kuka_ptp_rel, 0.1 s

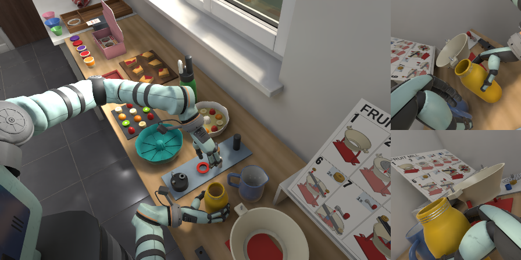R joints 58 -1 -92 71 12 -109 -134, 486 126 896, 79 57 -25, 58 -81 0, 61, tips 13 4 105, 18 77 105, 3 78 105. L joints 37 59 -30 104 101 -74 1, 481 222 964, 1 -3 -100, -55 84 -3, 31, tips 13 -17 105, 18 -61 106, 4 -61 105. Torso joints 302. Base. Camera 407 -190 1594, 8 65 -76, 98 -21 -7

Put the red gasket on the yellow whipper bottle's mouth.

R: GRIP(46.6)
L: PTP_REL {A1 -1.84, A2 0.09, A3 0.83, A4 -1.64, A5 0.89, A6 0.74, A7 -4.52}
L: GRIP(60.3)
L: SET_thumb({thumb_x 0.0, thumb_y 3.2, thumb_z 0.1})
L: SET_index({index_x 0.0, index_y -2.1, index_z -0.6})
L: SET_middle({middle_x 0.0, middle_y -2.2, middle_z 0.0})
